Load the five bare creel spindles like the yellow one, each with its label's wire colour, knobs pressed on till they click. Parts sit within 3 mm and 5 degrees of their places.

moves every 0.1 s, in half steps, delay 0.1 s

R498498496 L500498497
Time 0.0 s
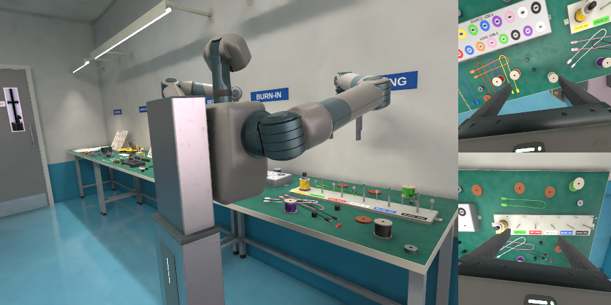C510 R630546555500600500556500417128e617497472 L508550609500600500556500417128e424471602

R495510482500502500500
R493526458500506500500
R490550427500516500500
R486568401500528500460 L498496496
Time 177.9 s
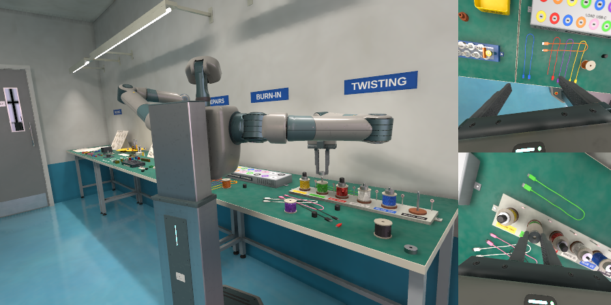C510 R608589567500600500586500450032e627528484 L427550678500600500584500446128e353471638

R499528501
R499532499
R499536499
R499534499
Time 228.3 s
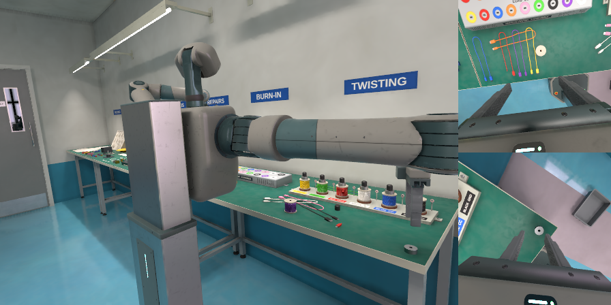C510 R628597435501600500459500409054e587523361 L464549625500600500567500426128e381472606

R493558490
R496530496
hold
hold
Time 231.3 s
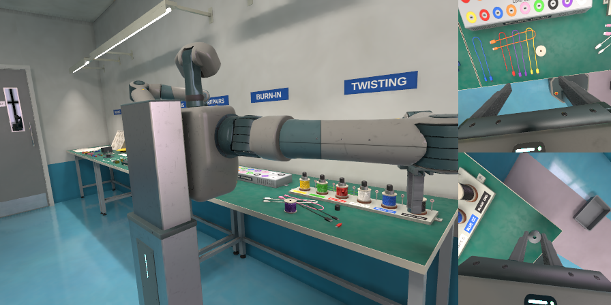C510 R636588444500600500470500405033e593524367 L464549625500600500567500426128e381472606

R585488608499454499500e578510621
R583494607500452497500e569510621
R583494607500452497500e562506623
R586496607500452497500
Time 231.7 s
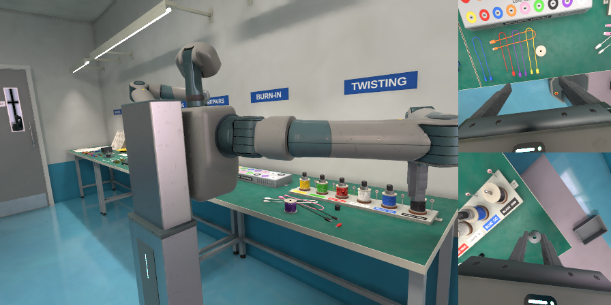C510 R650587461499600500494500400033e606526386 L464550625500600500567500426128e381472606

R588496608500454497500
R588498611501456499500
R585502608501462499500
R580504601500470497500
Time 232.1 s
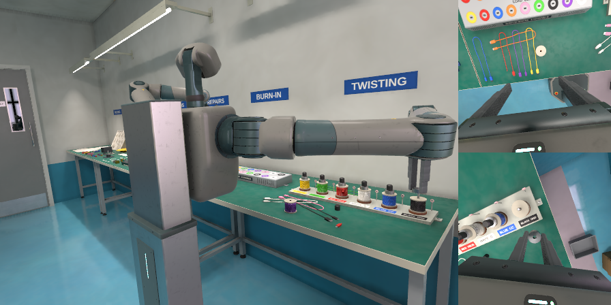C510 R664586479499600500519500402033e615527407 L464549625500600500567500426128e381472606

R564508580501480496500
R547512558
R526510530
R513506512
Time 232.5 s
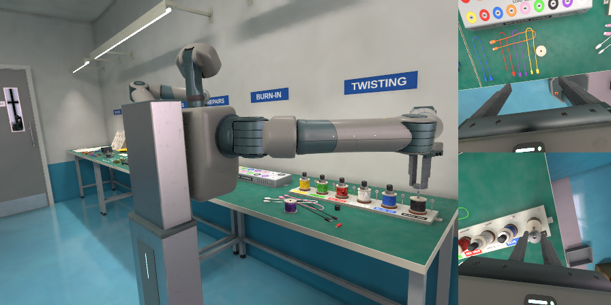C510 R674588492499600500530500405033e618527426 L464550625500600500567500426128e381472606

hold
hold
hold
R499506499
R499516499
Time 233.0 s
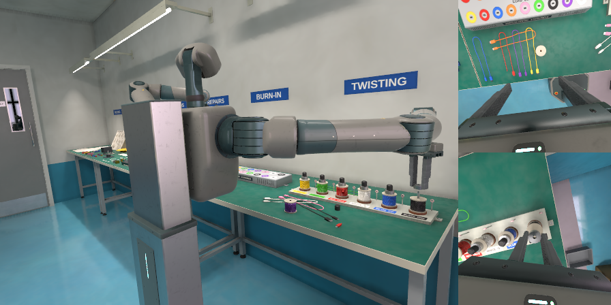C510 R675589493500600501530500405033e619527428 L464550625500600500567500426128e381472606

R499524499
R499528499
R499532499
R499536499
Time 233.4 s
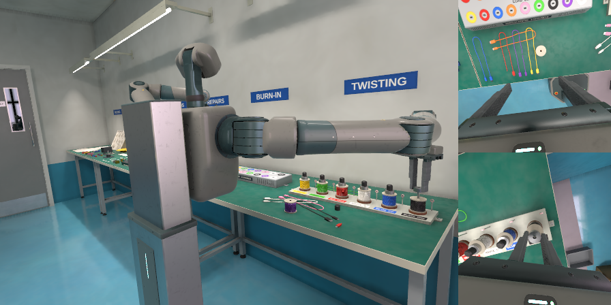C510 R675592493500600501530500405033e618529428 L464550625500600500567500426128e381472606

R499532499
R499526499
hold
hold
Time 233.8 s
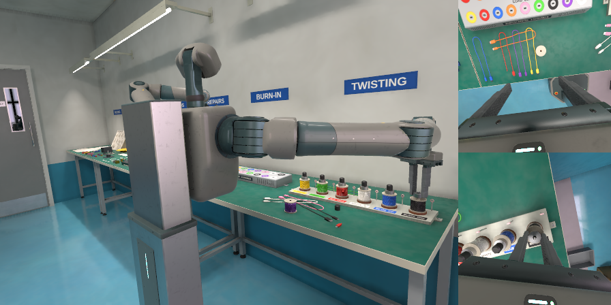C510 R675597493500600501530500405033e618531428 L464550625500600500567500426128e381472606

R499500499
hold
hold
R499500499499500501513
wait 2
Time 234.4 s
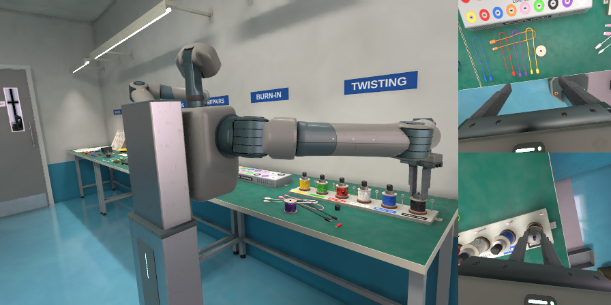C510 R675598493500600500530500405035e618532428 L464550625500600500567500426128e381472606

hold
R497482500
R494454500
R476434508
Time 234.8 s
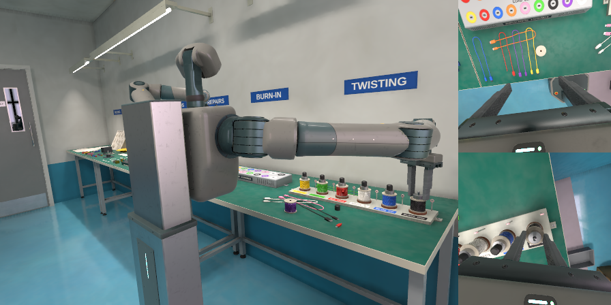C510 R675598493499600500530500405046e618532429 L464550625500600500567500426128e381472606

R442428520
R409442535500496500500
R382466545
R368490548500494500496
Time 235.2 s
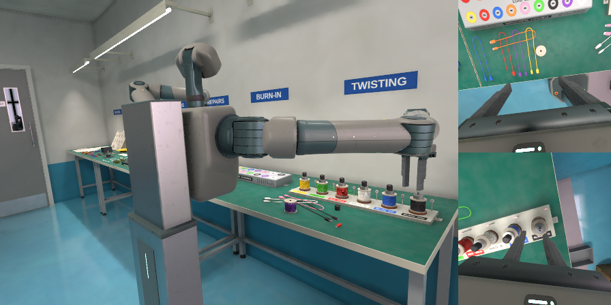C510 R668589496500600500531500405046e618528427 L464550625500600500567500426128e381472606

R361504553500492500500
R361510553501492501500e500506503
R358510553500492503500
R358512553500492503500
